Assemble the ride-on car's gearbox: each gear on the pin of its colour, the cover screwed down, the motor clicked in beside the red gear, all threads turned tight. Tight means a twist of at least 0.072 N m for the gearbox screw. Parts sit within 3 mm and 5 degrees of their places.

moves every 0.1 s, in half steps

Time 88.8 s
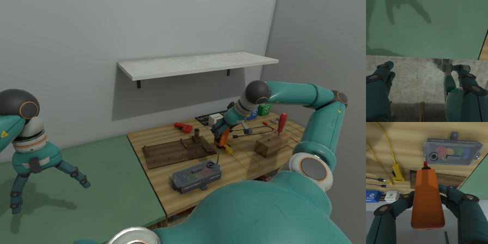C528 R540600416471586542417499444035t500474644i512526646m488527646e629563407 L421598336501600499589500546126t500575645i512426647m488426647e405570270

R502510500
hold
R504512502
hold
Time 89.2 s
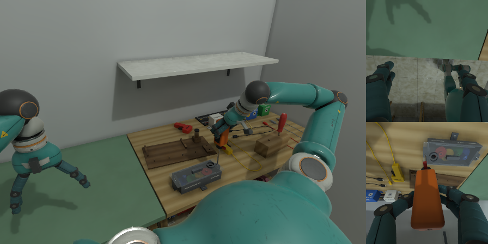C528 R540600416471586542418500443035t500474644i512526646m488527646e629564407 L421598336501600499589500546126t500575645i512426647m488426647e405570270

hold
hold
hold
R502506502498502500500
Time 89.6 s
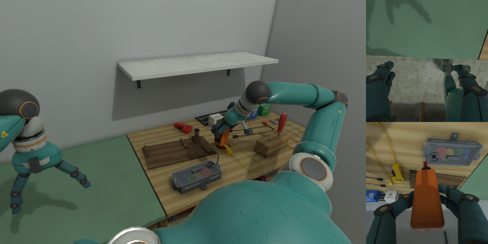C528 R540600416471586542417500444035t500474645i512526646m488527646e629564407 L421598336501600499589500546126t500575645i512426647m488426647e405570270

R502502502498500498500
R500500502498496498500
R500500500500494500500
R502498500500492500500
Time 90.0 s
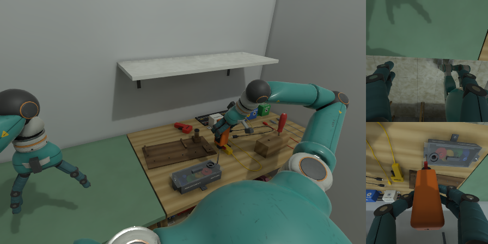C528 R540600416470586541419500441035t500474645i512526646m488526646e630564406 L421598336501600499589500546126t500575645i512426647m488426647e405570270

R502496500500492500500
R500492500500494500500
R500488500500496500500
R500484500
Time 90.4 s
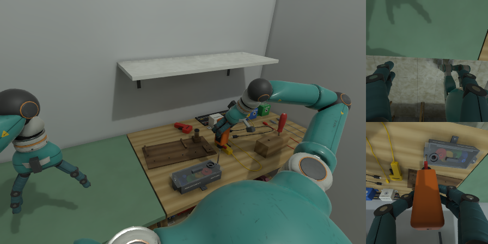C528 R540599416468586539422500437035t500474645i512526646m488526646e631564406 L421598336501600499589500546126t500575645i512426647m488426647e405570270

R500480500
R500486498500498500500
hold
hold
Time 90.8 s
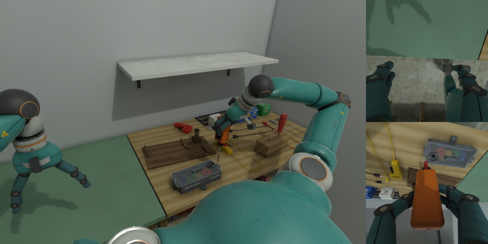C528 R540596416468586539423500436035t500474645i512526646m488526646e631564406 L421598336501600499589500546126t500575645i512426647m488426647e405570270

R489484495500496500500
R475472486498490500500
R447472473498482498500
R424480461500476498500e429468533
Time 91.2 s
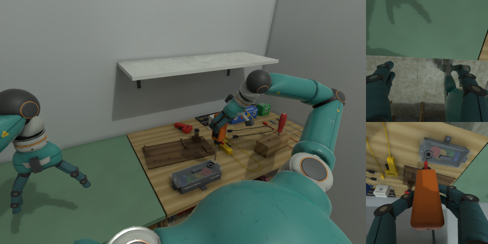C528 R536593414466587536426499432035t500474645i512526646m488526646e624561409 L421598336500600499589500546126t500575645i512426647m488426647e405570270

R409484454500472498500e417464532
R407488452498470498500e410470530
R405494450498468500500e408478527
R405500452500468502500e410484522
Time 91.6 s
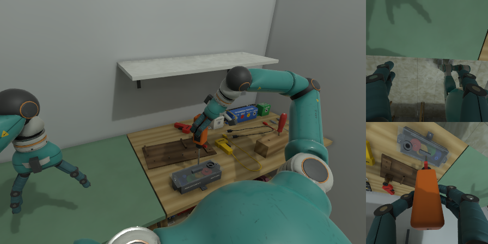C528 R514590403460588526445499417035t500474645i512526646m488526646e605555415 L421598336500600499589500546126t500575645i512426647m488426647e404570270

R409506454502470502500e413490518
R418510457500472502500e423496513
R441516469500480502500e445502509
R464516481500488502500e468504507
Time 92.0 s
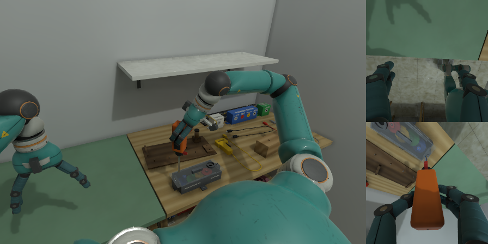C528 R497593394454587518462500407035t500474645i512526646m488526646e588553418 L420598336501600499589500546126t500575645i512426647m488426647e404570270

R485510491500494502500
hold
hold
R500498500
R500500500
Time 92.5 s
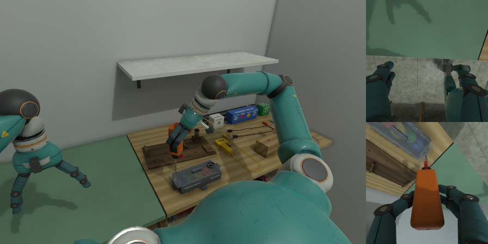C528 R495594392453587517465499406035t500474645i512526646m488526646e586554419 L421598336501600499589500546126t500575645i512426647m488426647e405570270

R500506502
R502512504
R500512504
R500510502
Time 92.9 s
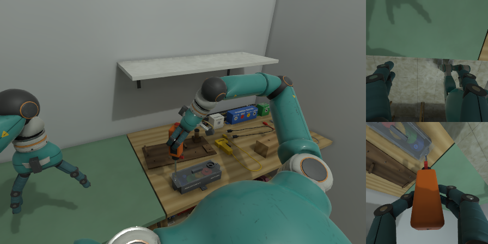C528 R495596393453587517465499406035t500474645i512526646m488526646e587555419 L421598336501600499589500546126t500575645i512426647m488426647e405570270

hold
hold
hold
R502502498
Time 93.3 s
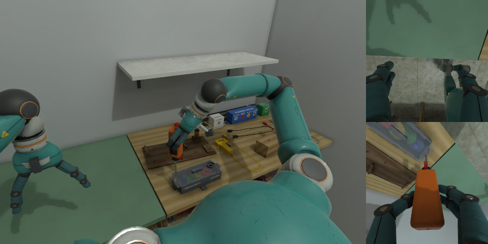C528 R495597393453587517465499406035t500474645i512526646m488526646e587555420 L421598336501600499589500546126t500575645i512426647m488426647e405570270

R502506498
R502508500
R500506502
R500508500
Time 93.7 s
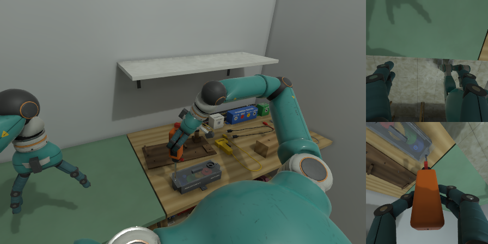C528 R495599393453587517465499406035t500474645i512526646m488526646e587556420 L421598336501600499589500546126t500575645i512426647m488426647e405570270

R500510500
R500514500
R500516500
R502518500
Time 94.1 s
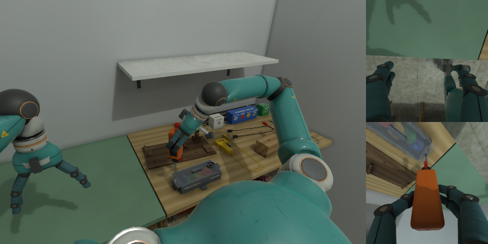C528 R495599393452586517465499406035t500474645i512526646m488526646e587556420 L421598336500600499589500546126t500575645i512426647m488426647e405570270

hold
hold
hold
R500516500
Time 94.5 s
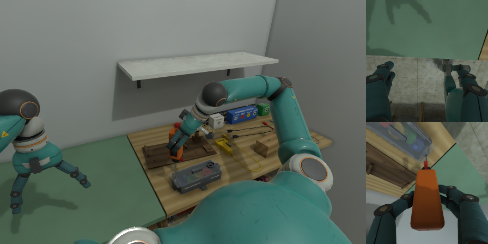C528 R495599393452586517465499406035t500474645i512526646m488526646e587556420 L421598336501600499589500546126t500575645i512426647m488426647e405570270

R500514500
hold
hold
hold
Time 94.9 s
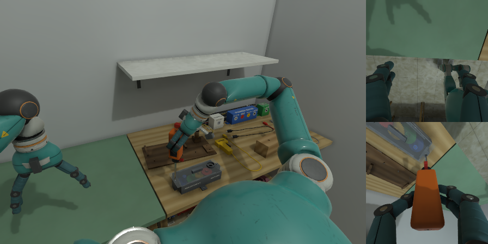C528 R495599393452586517465499406035t500474645i512526646m488526646e587556420 L421598336501600499589500546126t500575645i512426647m488426647e405570270

hold
hold
hold
R500514500
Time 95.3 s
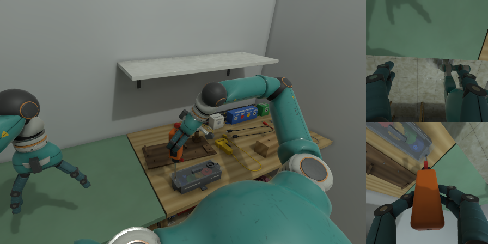C528 R495599393452586517465499406035t500474645i512526646m488526646e587556420 L421598336501600499589500546126t500575645i512426647m488426647e405570270

hold
hold
hold
hold
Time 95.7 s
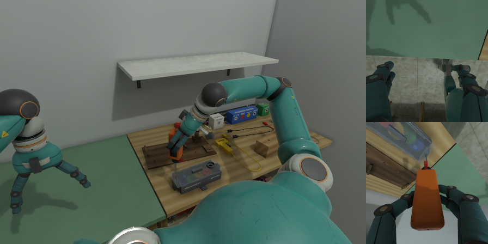C528 R495599393452586517465499406035t500474645i512526646m488526646e587557420 L421598336501600499589500546126t500575645i512426647m488426647e405570270

R502514500
hold
hold
R500514502
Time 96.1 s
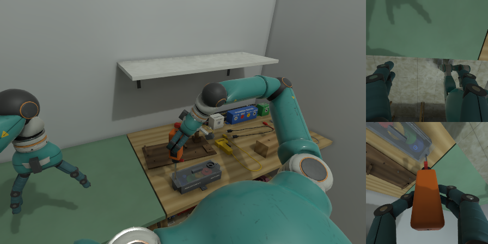C528 R495600393452586517465499406035t500474645i512526646m488526646e587557420 L421598336500600499589500546126t500575645i512426647m488426647e405570270

hold
hold
hold
hold
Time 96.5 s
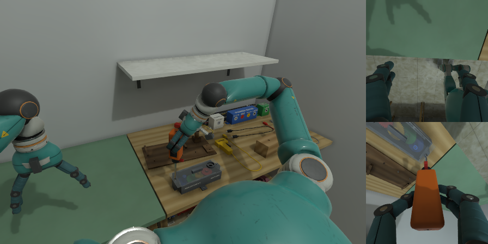C528 R495600393453586517465499406035t500474645i512526646m488526646e587557420 L421598336501600499589500546126t500575645i512426647m488426647e405570270

hold
hold
R500512500
hold
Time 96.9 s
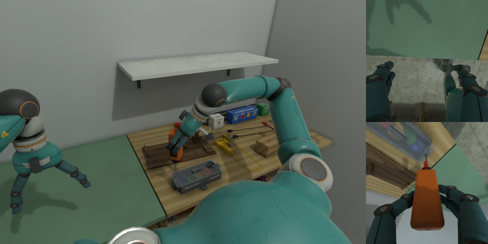C528 R495600393452586517465499406035t500474645i512526646m488526646e587557420 L421598336501600499589500546126t500575645i512426647m488426647e405570270

hold
hold
hold
hold
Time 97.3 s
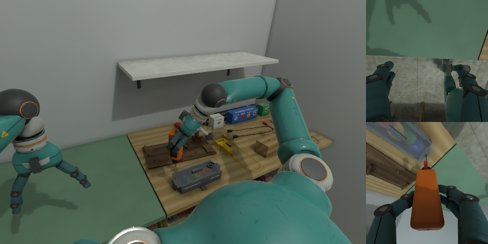C528 R495600393452586517465499406035t500474645i512526646m488526646e587557420 L421598336501600499589500546126t500575645i512426647m488426647e405570270

hold
hold
hold
hold
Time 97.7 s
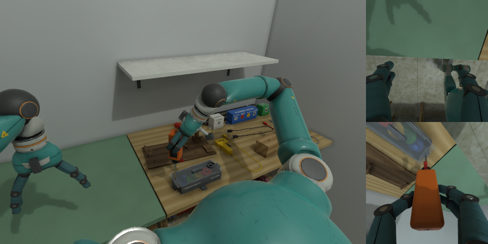C528 R495600393452586517466500406035t500474645i512526646m488526646e587557420 L421598336501600499589500546126t500575645i512426647m488426647e405570270

hold
hold
hold
hold
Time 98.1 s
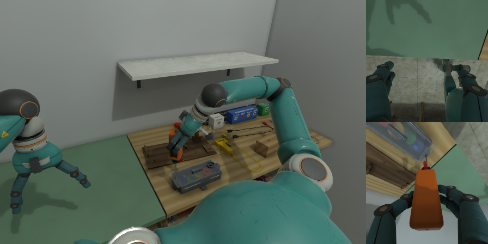C528 R495600393452586517466500406035t500474645i512526646m488526646e587557420 L421598336501600499589500546126t500575645i512426647m488426647e405570270

hold
Rt500535484i500472490
hold
hold
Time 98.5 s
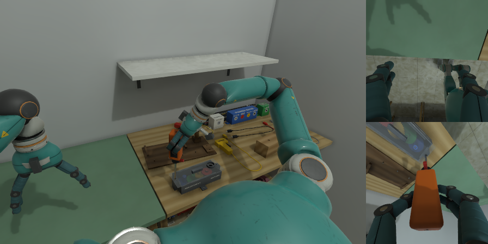C528 R495600393452586517467500406035t500474645i512525645m488526646e587557420 L421598336501600499589500546126t500575645i512426647m488426647e405570270

R502506502498502498500
R502502502498500498500
R500500502498498500500
R500498502498496500500
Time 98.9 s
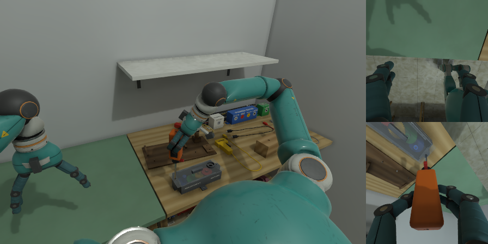C528 R495600393452586515470499405035t500474645i512526646m488526646e587558421 L421598336501600499589500546126t500575645i512426647m488426647e404570270

R500496502500494500500
R500496500500494500500
R500492500500496500500
R500486500500496500500
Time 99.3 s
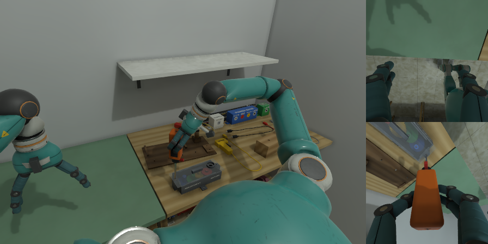C528 R495599393452587513474500403035t500474645i512526646m488526646e588558421 L421598336501600499589500546126t500575645i512426647m488426647e404570270

R500482500
R502482500
R502486498
hold
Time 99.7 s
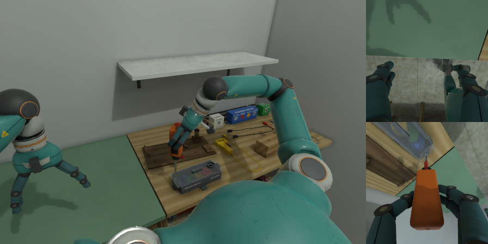C528 R495596393452587512475500403035t500474645i512526646m488526646e588557420 L421598336501600499589500546126t500575645i512426647m488426647e405570270

hold
hold
R511486507498502500500
R525476514498506498500
R551478527500510498500e555494489
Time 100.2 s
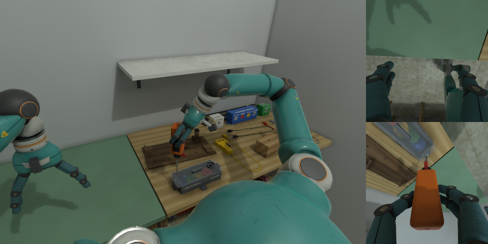C528 R497594394452587512473499404035t500474645i512526646m488526646e591557420 L421598336501600499589500546126t500575645i512426647m488426647e405570270

R574488539500514498500e581504485
R589492546500516498500e595514481
R593494548500516498500e596518475
R593492550500516498500e598522469
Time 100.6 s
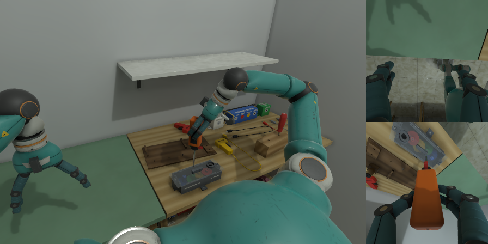C528 R515592404455587518462499407035t500474645i512526646m488526646e610559416 L421598336501600499589500546126t500575645i512426647m488426647e405570270

R593494550500516498500e591522462
R591494550500516496500e587522458
R591494550500516498500
R593494550500516498500
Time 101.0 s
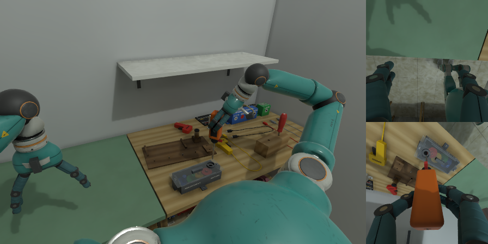C528 R533591414458588522453499412035t500474645i512526646m488526646e630564406 L421598336501600499589500546126t500575645i512426647m488426647e405570270

R593494550500516498500
R593494550500516498500
R591494550500516498500
R591496548500518500500
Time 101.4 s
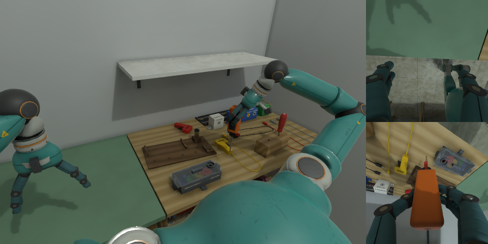C528 R556590426462589527442500419035t500474645i512526646m488526646e643569395 L421598336501600499589500546126t500575645i512426647m488426647e404570270

R593498548500518500500
R593498550502516500500e534522455
R591496550502516500500e528520459
R591496550502518500500e523512462
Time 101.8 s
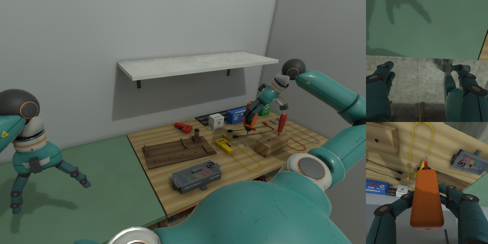C528 R576589437465588532432500427035t500474645i512526646m488526646e652574384 L421598336501600499589500546126t500575645i512426647m488426647e405571270

R593500548502518500500e519510464
R593500550502516500500e515510470
R591500548502516500500e512508477
R585498546502516500500e508506483
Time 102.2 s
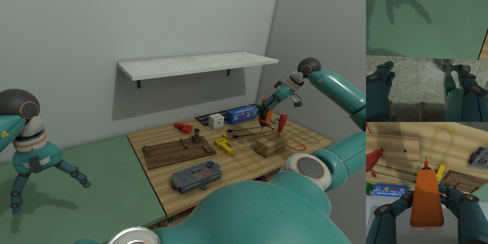C528 R593590447469588536424500435035t500474645i512526646m488526646e655576377 L421598336501600499589500546126t500575645i512426647m488426647e405570270

R578498543502516502500
R561500533500512502500
R544498522502508500500
R521496512
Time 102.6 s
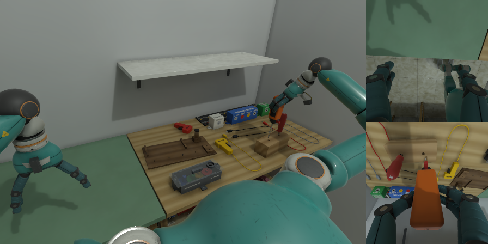C528 R610590456472587540418500443035t500474645i512526646m488526646e656576375 L421598336501600499589500546126t500575645i512426647m488426647e405570270

hold
hold
R500498498500502500500
hold
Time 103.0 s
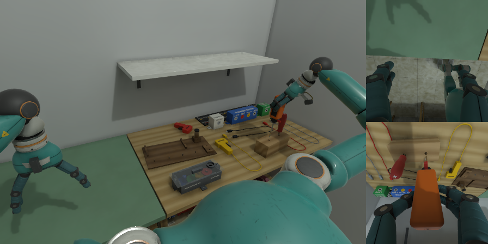C528 R611590457472587541417500444035t500474645i512526646m488526646e656576375 L421598336501600499589500546126t500575645i512426647m488426647e405570270

hold
R500504498500500498500
R500510498
R500514498500500498500
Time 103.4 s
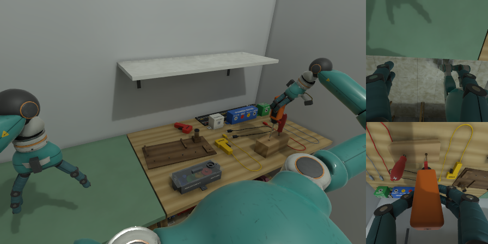C528 R611591456473587541417501444035t500474645i512526646m488526646e656576374 L421598336501600499589500546126t500575645i512426647m488426647e405570270

R500514498
R500516500
R500516500
R500510500
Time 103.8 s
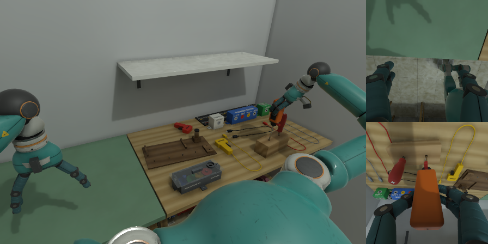C528 R611595456474587541417501444035t500474645i512526646m488526646e657576373 L421598336501600499589500546126t500575645i512426647m488426647e405570270

hold
hold
hold
R500514498
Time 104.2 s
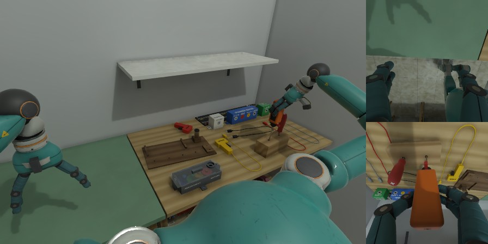C528 R611596456474587541417501444035t500474645i512526646m488526646e657576372 L421598336501600499589500546126t500575645i512426647m488426647e405570270

R500532500e505512491
R500546500
R500548500
R500546498
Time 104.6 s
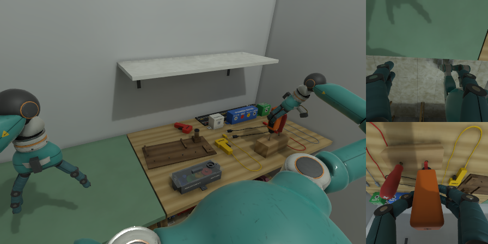C528 R611606456474587541417501444035t500474645i512526646m488526646e658578370 L421598336501600499589500546126t500575645i512426647m488426647e405570270

R500536500t500527490i500478493m500478493
R500520500t500509497i500492498m500492498
Rt500499500i500501500m500501500
Rt500498500i500502500m500502500
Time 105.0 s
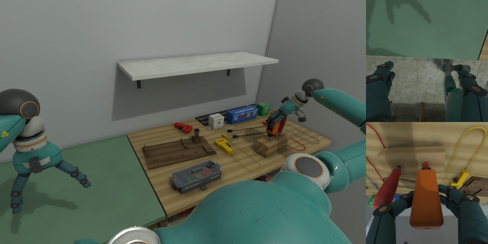C528 R611610456473587541417501444039t500471645i512527646m488527646e659578368 L421598336501600499589500546126t500575645i512426647m488426647e405570270

R500498498t500498500i500503500m500503500
Rt500497500i500504500m500504500
Rt500491500i500508500m500508500
Rt500492500
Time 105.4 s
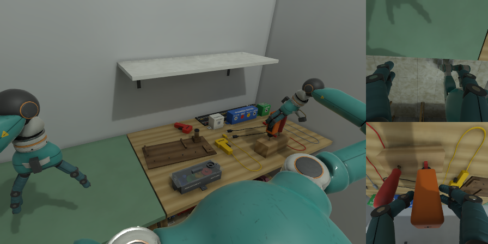C528 R611609456473587541417501444047t500468645i512532646m488532646e659578368 L421598336501600499589500546126t500575645i512426647m488426647e405570270

hold
hold
hold
hold
R505482491
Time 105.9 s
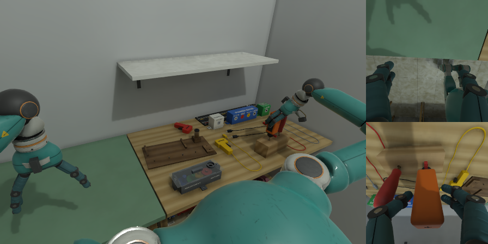C528 R611609456473587541417501444057t500462645i512536646m488536646e659578368 L421598336501600499589500546126t500575645i512426647m488426647e405570270

R512462481
R515440466500498498500e503504490
R510430453498496496500t500504500i500496500m500496500e503506492
R486448435498494496500t500505500i500495500e503504488
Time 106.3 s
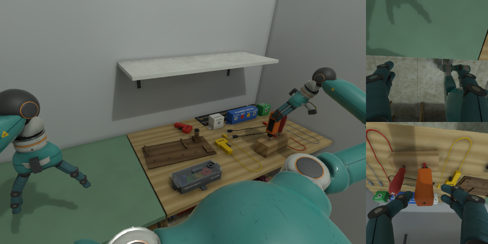C528 R613596448474588540418502442054t500464645i512535646m488535646e659579366 L421598336501600499589500546126t500575645i512426647m488426647e404570270

R457476424495494494500m500495500e505502484
R437504421495492492500t500501500i500500501m500500501e503502488
R427522426495492492500t500509498i500493499m500493499e501500494
R424530433495492492500t500502500i500498500m500498500e498496504
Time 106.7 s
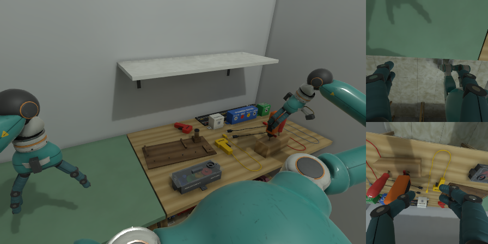C528 R599598431477590536422505438043t500470644i512530646m488530646e660579363 L421598336501600499589500546126t500575645i512426647m488426647e404570270

R418532439495490492500t500511498i500491498m500491499e496492518
R411534452493488493500t500498501i500501500m500501501e486482543
R405536471491486491500m500501501e475472573
R403536497491484489500i500503501e457468600
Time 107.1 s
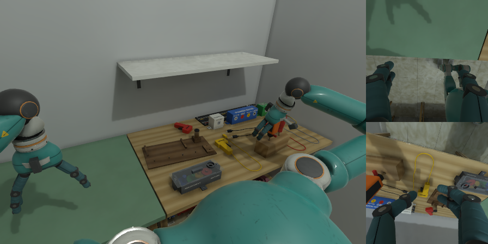C528 R580605422481593530428508431041t500470645i512529646m488529647e657575373 L421598336500600499589500546126t500575645i512426647m488426647e404570270

R404536523491482489500e440472616
R410534546491482489500
R417530564491482489500
R422528573491482489500
